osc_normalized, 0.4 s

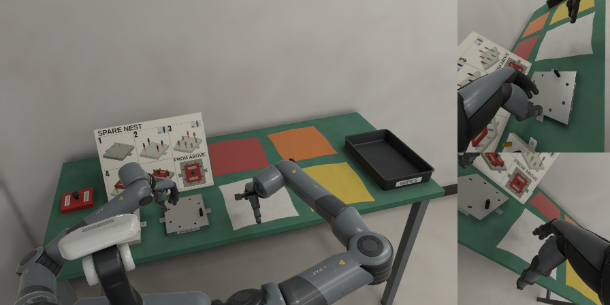R 571 -266 921, 0 0 -100, 99 17 0, 96, tips 17 -13 122, 29 106 123, 6 107 125, -18 107 121. L 611 30 920, 0 0 -100, -84 54 0, 25, tips 17 -26 123, 25 -68 125, 6 -68 124, -13 -41 66. Base. Camera -315 -205 1778, 82 1 -58, -3 -100 -6

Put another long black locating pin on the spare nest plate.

[0.000, 0.000, 0.000, 0.000, 0.000, 0.000, -1.00, 0.000, 0.000, 0.000, 0.000, 0.000, 0.000, 0.000, 0.000, 0.000, 0.000, 0.000, 0.000, -0.062, 0.389, 0.008, 0.000, 0.000, 0.000, 0.47, 0.000, 0.000, 0.000, 0.000, 0.000, 0.000, 0.000, 0.000, 0.000, 0.000, 0.000, 0.000, 0.000, 0.000, 0.000]
